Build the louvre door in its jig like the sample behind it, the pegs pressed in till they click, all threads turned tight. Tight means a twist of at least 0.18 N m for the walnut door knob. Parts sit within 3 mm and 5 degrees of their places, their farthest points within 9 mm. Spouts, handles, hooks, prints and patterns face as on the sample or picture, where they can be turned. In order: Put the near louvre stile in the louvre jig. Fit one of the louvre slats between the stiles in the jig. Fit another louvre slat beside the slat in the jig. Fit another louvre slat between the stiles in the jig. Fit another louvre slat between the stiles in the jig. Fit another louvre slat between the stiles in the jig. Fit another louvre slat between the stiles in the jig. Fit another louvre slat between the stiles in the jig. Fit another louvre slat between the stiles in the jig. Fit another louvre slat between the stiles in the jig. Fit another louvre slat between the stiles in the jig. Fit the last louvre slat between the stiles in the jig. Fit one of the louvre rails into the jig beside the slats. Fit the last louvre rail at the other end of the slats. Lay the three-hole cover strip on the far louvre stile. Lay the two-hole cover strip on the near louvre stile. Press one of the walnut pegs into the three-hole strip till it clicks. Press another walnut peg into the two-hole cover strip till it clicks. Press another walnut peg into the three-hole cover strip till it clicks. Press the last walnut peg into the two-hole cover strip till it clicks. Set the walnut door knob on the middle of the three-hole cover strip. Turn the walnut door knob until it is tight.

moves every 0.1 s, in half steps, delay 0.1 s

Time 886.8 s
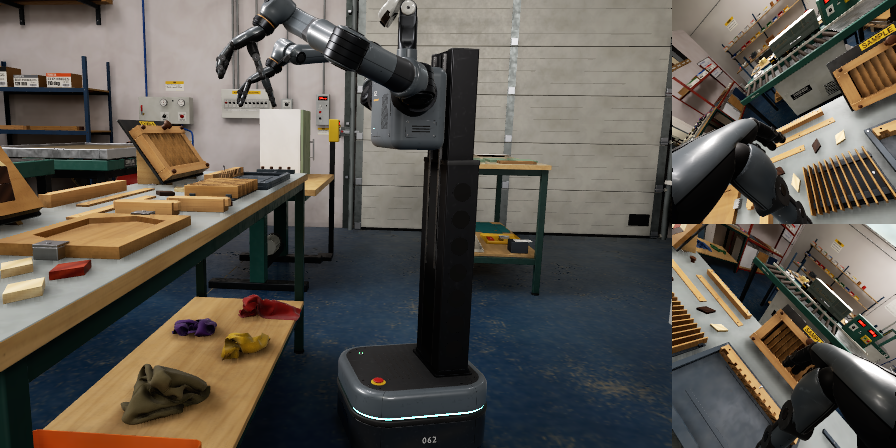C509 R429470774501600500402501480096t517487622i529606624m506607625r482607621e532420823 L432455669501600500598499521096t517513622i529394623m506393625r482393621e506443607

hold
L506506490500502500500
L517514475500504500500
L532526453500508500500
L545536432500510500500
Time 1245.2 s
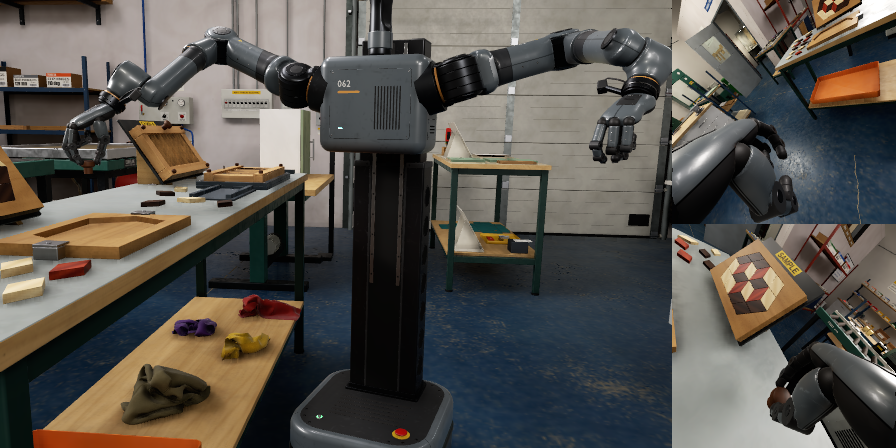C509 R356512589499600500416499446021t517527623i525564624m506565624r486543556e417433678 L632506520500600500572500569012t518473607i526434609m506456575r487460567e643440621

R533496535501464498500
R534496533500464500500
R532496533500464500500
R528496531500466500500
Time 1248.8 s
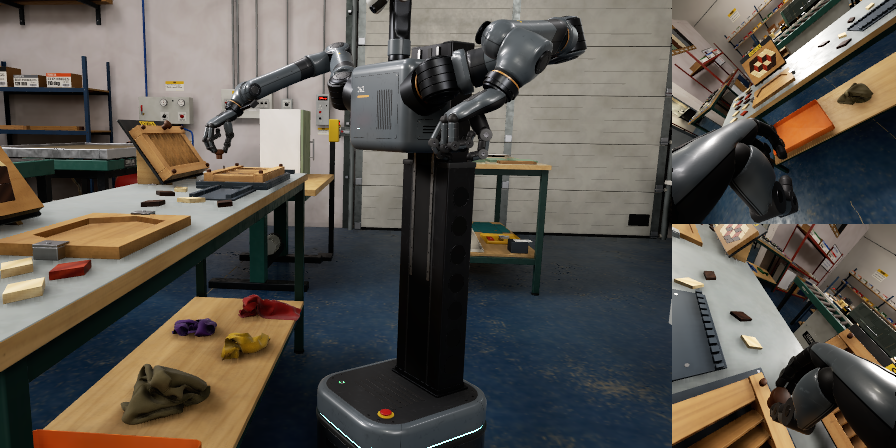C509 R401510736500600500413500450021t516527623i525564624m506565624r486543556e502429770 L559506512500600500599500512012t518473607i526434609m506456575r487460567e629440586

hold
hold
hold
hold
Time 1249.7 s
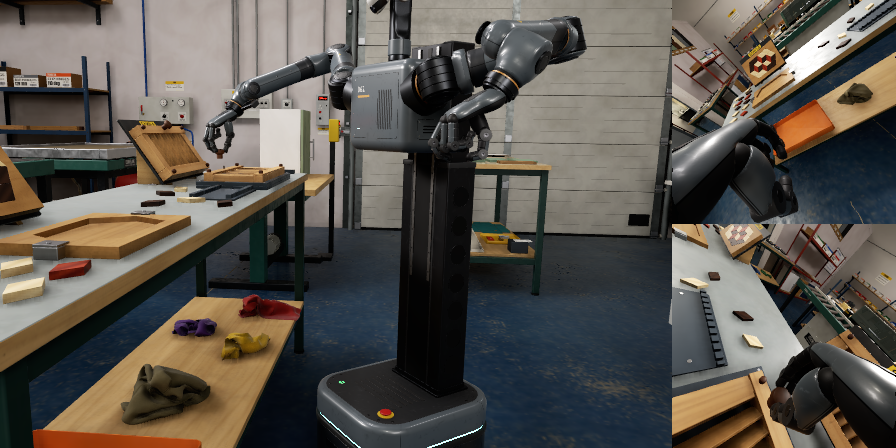C509 R402510738500600500416500446021t516527623i525564624m506565624r486543556e502430771 L559506512500600500599500512012t518473607i526434609m506456575r487460567e629440585

R498502532500464500500t503524492i499489497
R498502532500462500500
R496500531500462500500
R496498531500462500500
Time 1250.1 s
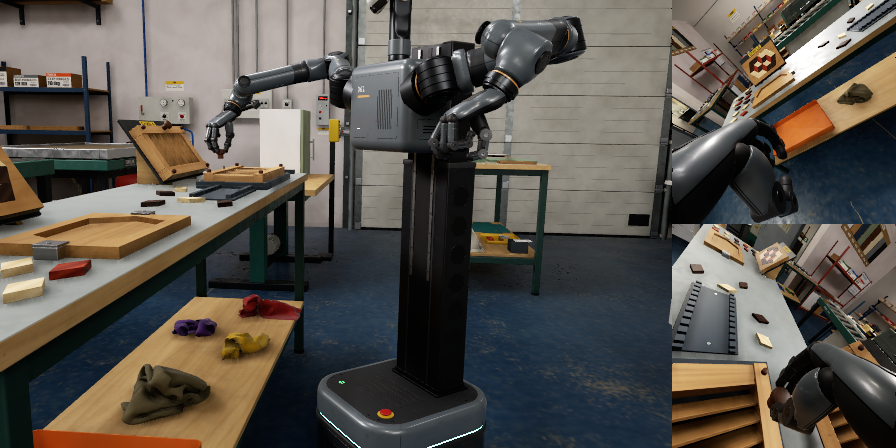C509 R401510743500600500430500428021t517527623i525564624m506565624r486543556e499437773 L559506512500600500599500512012t518473607i526434609m506456575r487460567e629440585

R496500531500462500500
R498500532503462499500
R498500532503462499500
R496500531500462500500
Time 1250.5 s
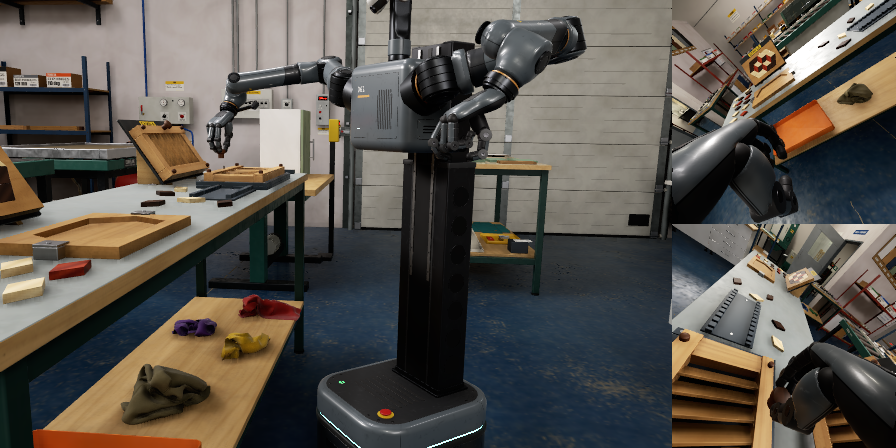C509 R400510751500600500457500410021t517527623i525564625m506565624r486543556e493440773 L559506512500600500599500512012t518473607i526434609m506456575r487460567e629440585

R496500531500462500500
R498500532502462501500
R498500532502462501500
R496500531500464500500
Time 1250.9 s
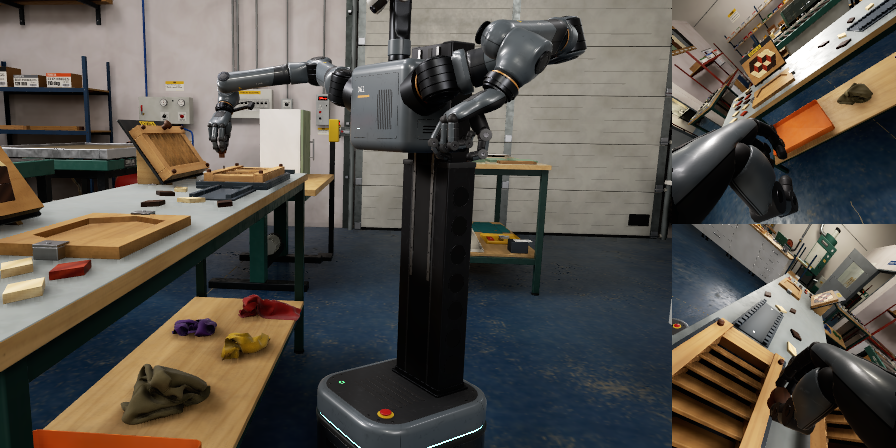C509 R400510758500600500485500401021t517527623i525564625m506565624r486543556e484441771 L559506512500600500599500512012t518473607i526434609m506456575r487460567e629440585

R496500531500462500500
R496502531502462501500
R496502531503464499500
R499500530501464498500
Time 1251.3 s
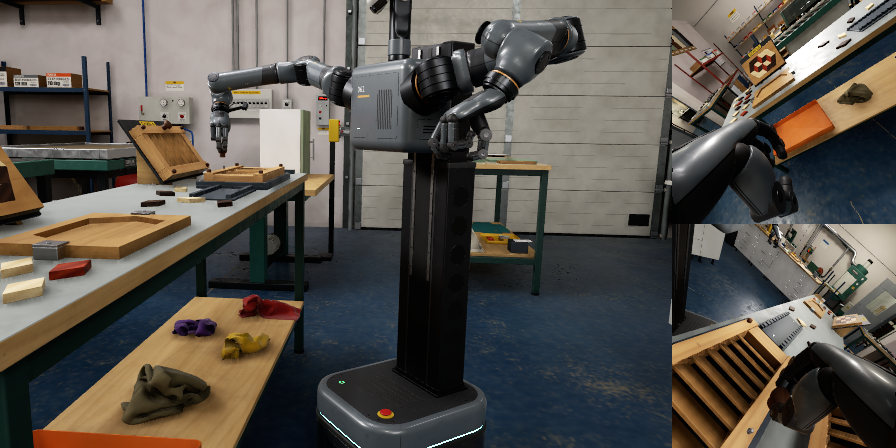C509 R399510765499600499513500401021t517527623i525564625m506565624r486543556e473441766 L559506512500600500599500512012t518473607i526434609m506456575r487460567e629440585

R498500525500466500500
R497502523502472501500
R497508518502480501500
R499516513500486500500
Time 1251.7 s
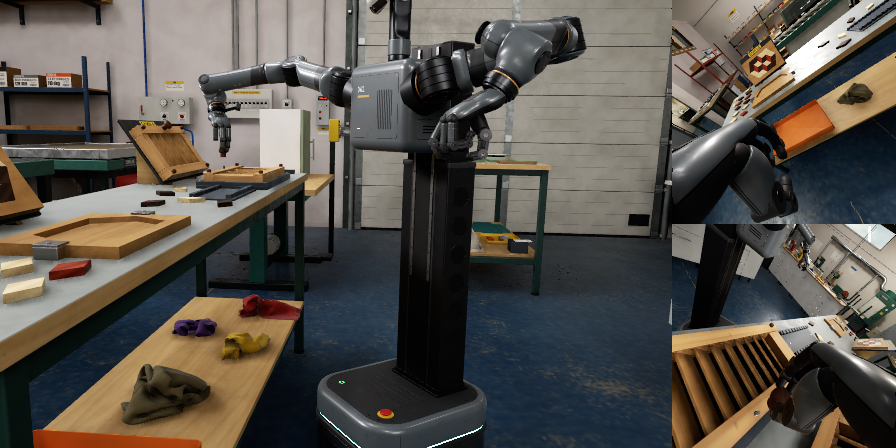C509 R398510770500600499537500407021t517527623i525564625m506565624r486543556e463442760 L559506512500600500599500512012t518473607i526434609m506456575r487460567e629440585

R500522506501492498500
R499524502
R500516500502500501500
hold
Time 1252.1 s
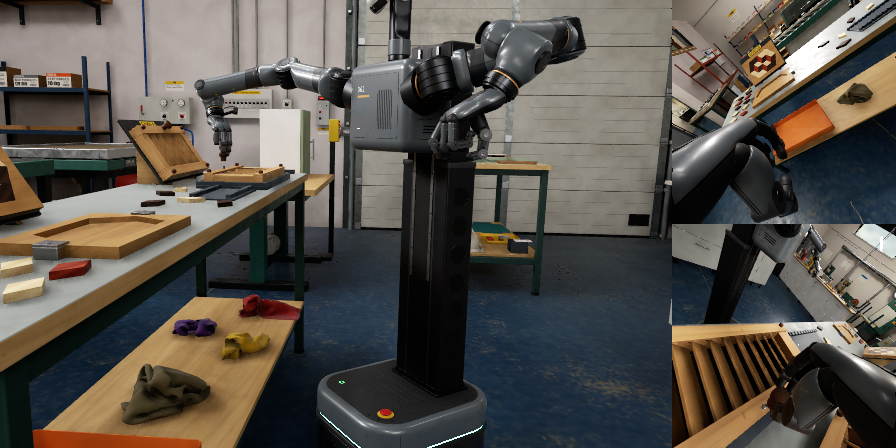C509 R398515772501600500543499410021t517527623i525564625m506565624r486543556e459444757 L559506512500600500599500512012t518473607i526434609m506456575r487460567e629440585

R502498501
hold
R500500500
R500510500497500501500
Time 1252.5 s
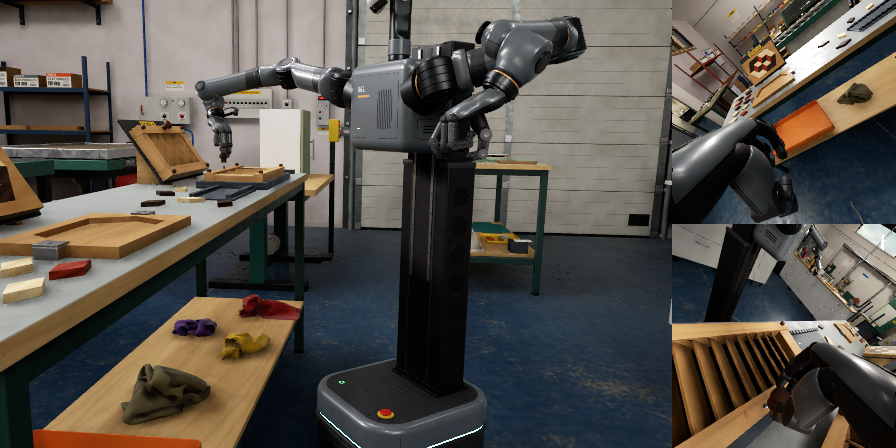C509 R398515772500600500543500410021t517527623i525564625m506565624r486543556e459444758 L559506512500600500599500512012t518473607i526434609m506456575r487460567e629440585

R502518501494500500500
R502520501
R502518501
R502514501
